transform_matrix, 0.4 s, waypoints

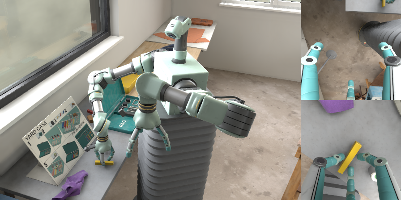R 395 -27 25, 0 0 -100, -26 -96 0, 37, tips 0 -27 147, 23 13 147, -23 13 147. L 269 365 447, 0 0 -100, 0 -100 0, 142, tips 0 82 147, 71 -41 147, -71 -41 147. Base. Camera 470 1083 1079, -24 -82 -52, -97 26 4
right matrix: 0.965 -0.263 -0.001 0.395 -0.263 -0.965 -0.003 -0.027 0.000 0.003 -1.000 0.025; gripper: 0.037; thumb: 0.000 -0.027 0.147; index: 0.023 0.013 0.147; middle: -0.023 0.013 0.147
left matrix: 1.000 0.001 -0.002 0.269 0.001 -1.000 -0.002 0.365 -0.002 0.002 -1.000 0.447; gripper: 0.142; thumb: 0.000 0.082 0.147; index: 0.071 -0.041 0.147; middle: -0.071 -0.041 0.147
base: 0.000 0.000 0.000

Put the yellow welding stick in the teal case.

right gripper: 0.025; thumb: 0.000 -0.021 0.147; index: 0.019 0.010 0.147; middle: -0.018 0.010 0.147
left matrix: 1.000 0.001 -0.001 0.269 0.001 -1.000 -0.001 0.365 -0.001 0.001 -1.000 0.447
